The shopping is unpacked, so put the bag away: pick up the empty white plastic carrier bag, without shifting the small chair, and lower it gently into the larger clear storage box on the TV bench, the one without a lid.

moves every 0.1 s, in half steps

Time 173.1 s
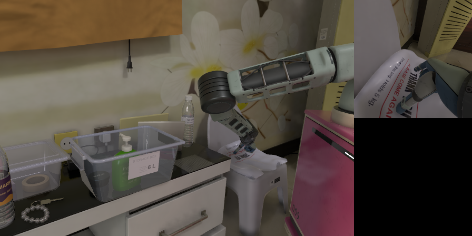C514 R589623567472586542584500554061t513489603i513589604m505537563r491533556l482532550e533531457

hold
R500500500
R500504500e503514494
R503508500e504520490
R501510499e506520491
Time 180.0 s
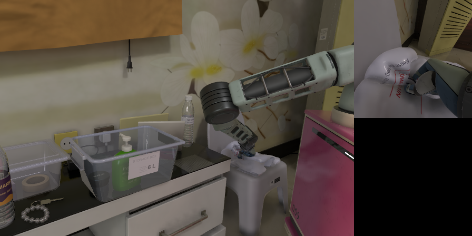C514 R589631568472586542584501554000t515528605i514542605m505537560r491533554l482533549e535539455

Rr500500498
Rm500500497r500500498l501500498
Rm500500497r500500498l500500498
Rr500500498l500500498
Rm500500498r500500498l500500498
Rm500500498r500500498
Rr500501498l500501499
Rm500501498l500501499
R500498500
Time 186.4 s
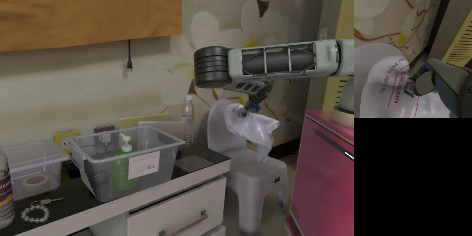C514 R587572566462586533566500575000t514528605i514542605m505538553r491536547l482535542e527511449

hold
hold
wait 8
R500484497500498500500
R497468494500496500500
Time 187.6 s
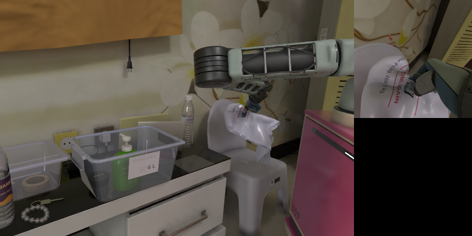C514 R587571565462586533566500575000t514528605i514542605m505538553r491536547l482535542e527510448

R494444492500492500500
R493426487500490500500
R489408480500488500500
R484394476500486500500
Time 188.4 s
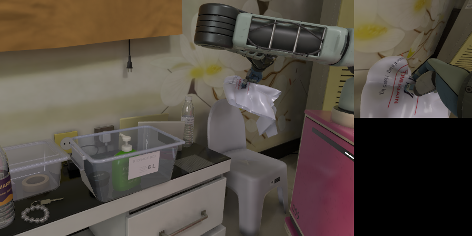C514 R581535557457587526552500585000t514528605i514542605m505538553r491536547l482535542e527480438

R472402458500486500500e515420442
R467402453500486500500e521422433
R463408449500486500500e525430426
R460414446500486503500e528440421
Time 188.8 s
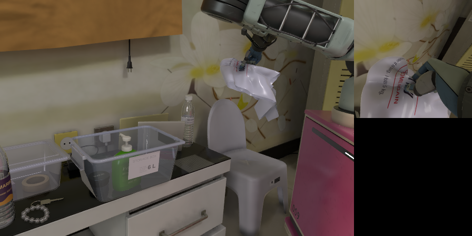C514 R574514547455587521543500590000t514528605i514542605m505538553r491536547l482535542e531464423

R452422441500486503500
R446432438500484500500
R439438431500484500500
R435448430500484503500e536488404
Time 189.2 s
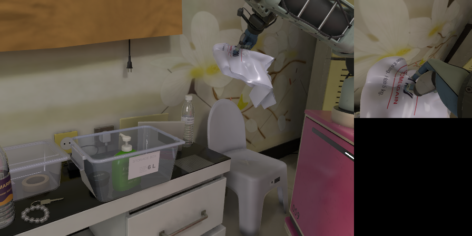C514 R563498534452586516532500595000t514528605i514542605m505538553r491536547l482535542e539454403

R430458428500484503500e534500409
R429468427500484503500e536506412
R426478424500484503500e538510416
R423486424499484504500e536516421
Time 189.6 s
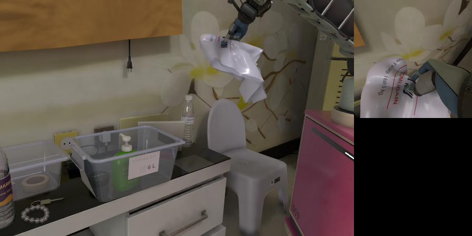C514 R544490516449585510520501598000t514528605i514542605m505538553r491536547l482535542e546456383

R423494427499484504500e535520431
R422500428500484503500e534522435
R423506430501484504500e532524442
R420510427500482506500e532526445
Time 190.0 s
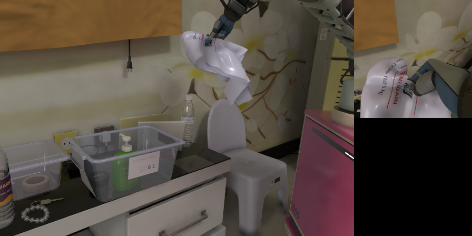C514 R527490500446584503508501600000t514528605i514542605m505538553r491536547l482535542e554461368

R425510428499482504500e529524453
R420510427499482504500e528524455
R423512430499484504500e525524460
R422512428500484506500e524524465
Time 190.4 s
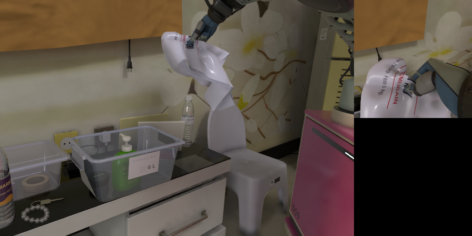C514 R509493484443582495495502600000t514528605i514542605m505538553r491536547l482535542e560466358

R422512428500484506500e522522469
R420510427499484504500e521522473
R420510430500484503500e515520479
R422512431500482503500e513520482
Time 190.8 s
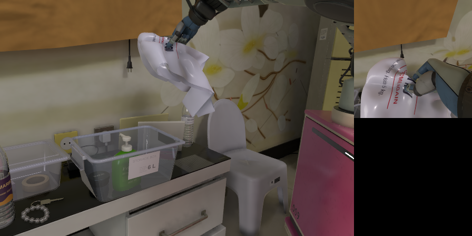C514 R491496468442581489483502599000t514528605i514542605m505538553r491536547l482535542e564471352

R422512428500482506500e510520484
R420512427500484506500e508520486
R425510431499486504500e506518491
R423514430499484504500e501520493
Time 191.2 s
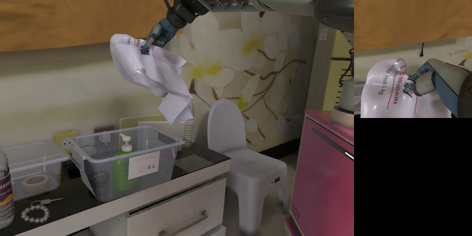C514 R473499452441579481471501596000t514528605i514542605m505538553r491536547l482535542e566476349

R425526434500486503500e499528496
R432542441500488503500e494536497
R449560455500490503500e494544497
R465574470500492503500e493550499
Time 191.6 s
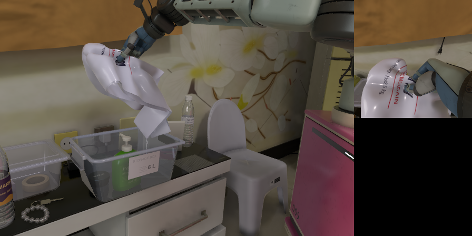C514 R458508439442578476462500593000t514528605i514542605m505538553r491536547l482535542e565483348

R482582487e493554499
R494580500e494554500
R503574506500498500500e496552501
R506568508e494550503
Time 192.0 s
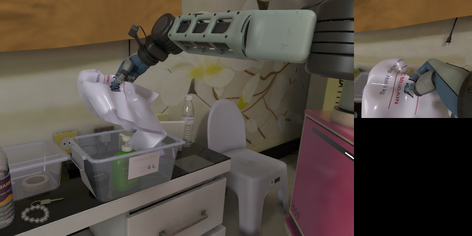C514 R456526438442577475460500592000t514528605i514542605m505538553r491536547l482535542e564495348

R507564510501498499500e496546504
R507564513501500496500e496544504
R509562514e496542507
R509558514501500496500e496538507
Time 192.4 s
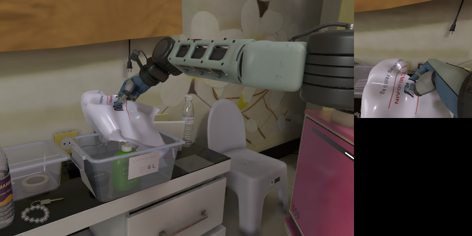C514 R457541440444579475460500591000t514528605i514542605m505538553r491536547l482535542e564505349

R510556516503500494500e496536507
R510552516503500494500e497536508
R510550516503500494500e497534508
R511548517503500494500e496532510
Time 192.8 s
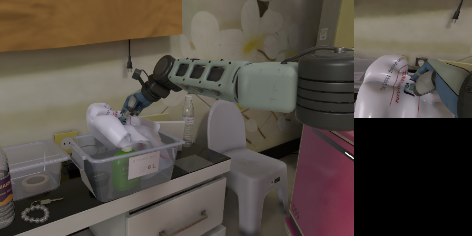C514 R459553443447582477460500591000t514528605i514543605m505538553r491536547l482535542e563513351

R510546518504500493500e496528510
R510546518503500492500e494528511
R511546517503500492500
R511544517504500493500
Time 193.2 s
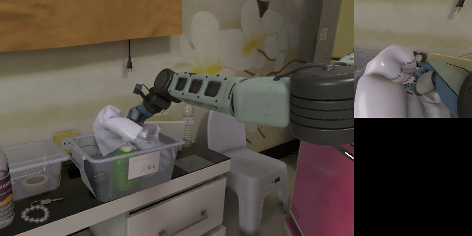C514 R461562447451585478460500591000t514528605i514543605m505538553r491536547l482535542e562519353

R509544517504500493500
R509544517503500492500
R510542516503500492500
R510542516504500493500e493510510
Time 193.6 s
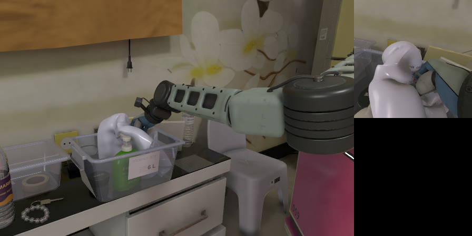C514 R464574451457588481459500591000t514529605i514543605m505538553r491536547l482535542e561523356

R509536514504500493500e489490509
R507528513503500494500e489490509
R504520510501500496500e493502507
R503510506
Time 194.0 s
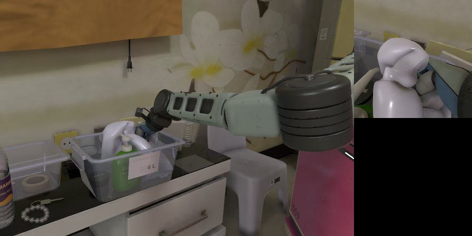C514 R465581453461590483459500591000t514529605i514543605m505538553r491536547l482535542e559522357

hold
R503500500
hold
hold
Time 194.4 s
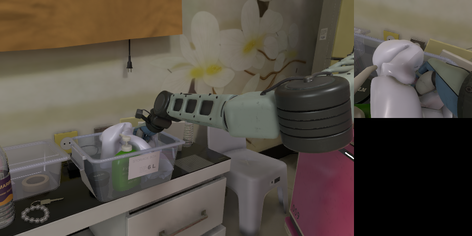C514 R465581454461591483459500591000t514529605i514543605m505538553r491536547l482535542e559523358

hold
hold
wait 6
R500496500t501516494i503486494m500500502r500500501l500500501
Rt499495500i499509501m500499505l500499503
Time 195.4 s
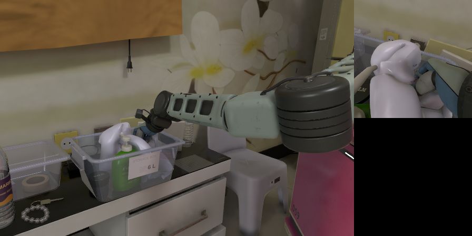C514 R465581454461591483459500591000t513529605i514544605m505538553r491536547l481535543e559523358

R501496501t499476500i499530500m500499506r501497505l501497505
Rt499472500i499534499m500500505r500498507l501499504
Rt500475499i500528498m500501503
Rt500488499i500518497m500500504l500500501
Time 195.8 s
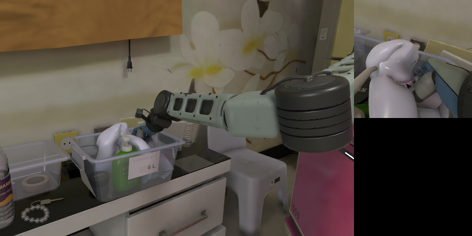C514 R465581454461591483459500591038t512505605i513574606m505537559r491534554l482533547e559523358

Rt500495499i500511498r500500502l500500501
Rt500497500l500500501
R500496500l500500501
Rt501499500i500502500l500500501
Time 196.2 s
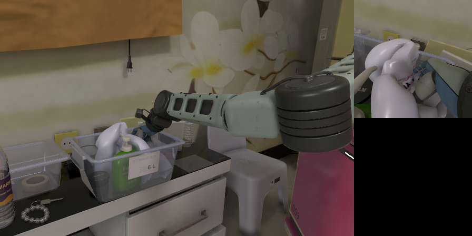C514 R465581454461591483459500591047t512500604i512582604m505537562r491534556l482533548e559523358

hold
R501496501t501502500i500494501l501499501
R501494501t501508501i501487502m500500499r500500498l501500500
R500494500t501513501i501482501m500500497l501500498
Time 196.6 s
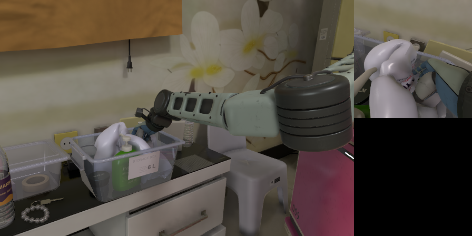C514 R465580454461591483459500591042t513502605i513577605m505537562r491534555l482533549e559522358

R501486499t500499500i500501500m500499500r501500500l500500501
R501472499m500500501r500500501
R503458500m500500502
R503446500500500503500e499472493
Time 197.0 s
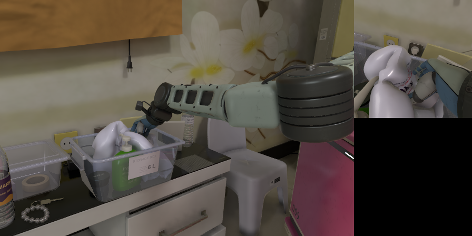C514 R466574454461590482459500591042t512502605i513577605m505537562r492534555l482533550e558518357

R503432500499500504500e500466492
R506418500499500504500e500454492
R511406500499500504500e503444489
R517396497499500504500e506436486
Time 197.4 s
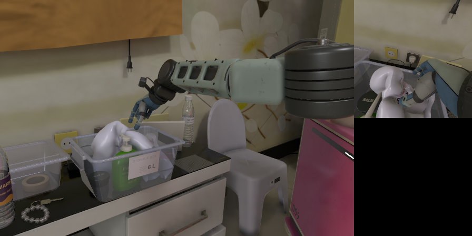C514 R467555453458589482459500591044t513501605i513577605m505537562r492534555l482533550e559509354

R524394498499500504500e510434484
R530392498497500506500e513432484
R537396497e517434483
R544400496499500504500e523436483
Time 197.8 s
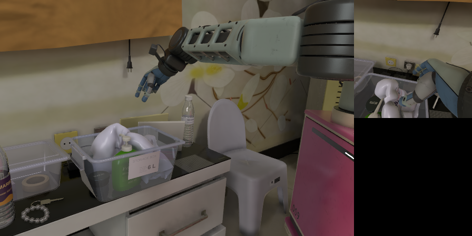C514 R474533453455587480459500591044t513501605i513577605m505537562r492534555l482533550e562494351

R544410496499500504500e524442482
R541430496497500503500e523456486
R533450498
R523468497500500503500
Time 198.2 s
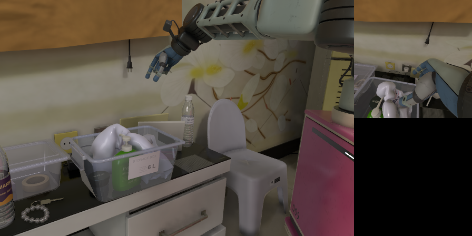C514 R481520452453586479459500591044t513501605i513577605m505537562r492534555l482533550e566484348

R513482499
hold
hold
hold
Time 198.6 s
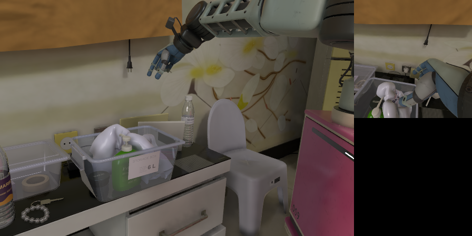C514 R483518452453586480459499591044t513501605i513577605m505537562r492534555l482533550e567483347

hold
hold
hold
hold
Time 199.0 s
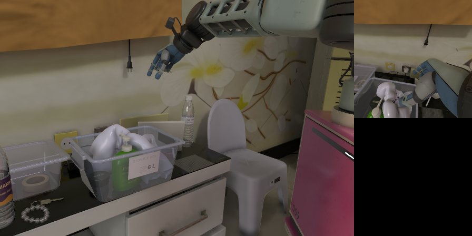C514 R483518452453586480459499591044t513501605i513577605m505537562r492534555l482533550e567483347

done
